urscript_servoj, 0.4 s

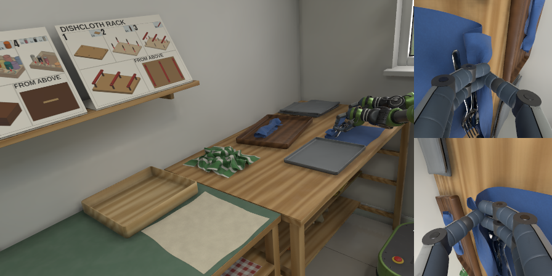R joints -30 -18 87 -124 -37 -52, 500 -106 53, 79 -1 -61, -61 0 -79, 0, tips 0 -7 145, 12 3 146, -12 3 147. L joints -41 -14 82 -119 -48 -55, 492 60 47, 81 0 -58, 58 0 81, 0, tips 0 5 145, 12 0 146, -12 -5 148. Torso joints 714. Base. Camera -188 1542 635, 70 -63 -35, -70 -71 -12
servoj([-0.5273, -0.3065, 1.5250, -2.1561, -0.6524, -0.9041]) # right
rq_move(255) # right
set_thumb([0.000, -0.007, 0.145]) # right
set_index([0.012, 0.003, 0.146]) # right
set_middle([-0.012, 0.003, 0.147]) # right
servoj([-0.7090, -0.2453, 1.4316, -2.0714, -0.8342, -0.9579]) # left
rq_move(255) # left
set_thumb([0.000, 0.005, 0.145]) # left
set_index([0.012, 0.000, 0.146]) # left
set_middle([-0.012, -0.005, 0.148]) # left
set_torso([0.714])
set_base([0.000, 0.000, 0.0000])

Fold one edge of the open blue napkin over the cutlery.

servoj([-0.6088, -0.3173, 1.4126, -2.3132, -0.8801, -0.7272]) # right
rq_move(254) # right
set_thumb([0.000, 0.013, 0.134]) # right
set_index([0.012, -0.012, 0.138]) # right
set_middle([-0.012, -0.015, 0.137]) # right
servoj([-0.7978, -0.2542, 1.3246, -2.1848, -1.0304, -0.8237]) # left
set_thumb([0.000, -0.010, 0.137]) # left
set_index([0.012, 0.010, 0.141]) # left
set_middle([-0.012, 0.009, 0.140]) # left
